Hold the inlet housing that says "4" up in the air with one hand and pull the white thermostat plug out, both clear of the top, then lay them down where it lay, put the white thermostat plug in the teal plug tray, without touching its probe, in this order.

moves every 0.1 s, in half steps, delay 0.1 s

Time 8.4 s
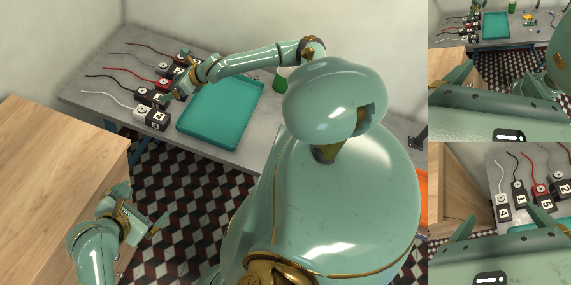C552 R486724478436572526538500593110e591665472 L481695355533555576583521449110e487696252

R500536500e498536504 Le473524505
R500534500e498534504 Le473522505
R501534498e498530504 Le475520506
R500530500e498528504 Le478516505
R501528498e496526503 Le480514504
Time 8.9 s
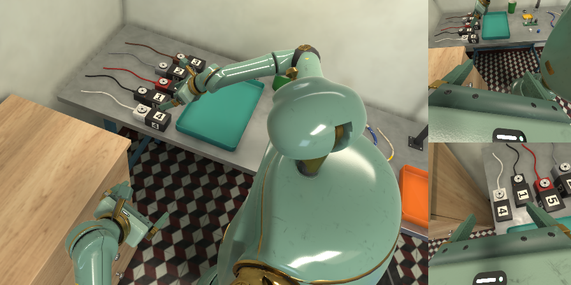C552 R486734478436572526538500593110e590674473 L481695355533555576583521449110e480702253

R501526498e498522504 Le482514505
R502524501e499520502 Le485512504
R502522501e499520502 Le487510505
R500520500e497518501 L502502501e487510505
R500516500e496514503 Le489508504
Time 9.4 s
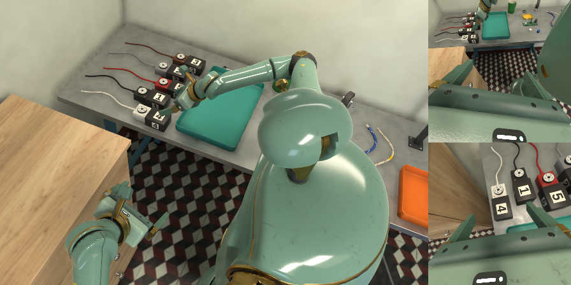C552 R486741478436572526538500593110e590681474 L481695355533555576583521449110e474706254

R500514500e497512501
R501510498e499510502 L501500498e492506503
R501508498
R500506500
hold
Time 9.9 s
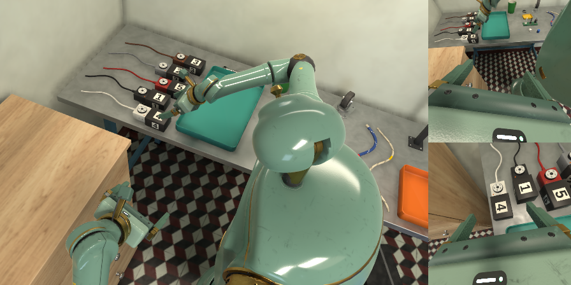C552 R486744478436572526538500593110e590683474 L481696355533555577583521449110e473707254

hold
hold
R497510501500500500468
R492522503 L500500500
R487540505
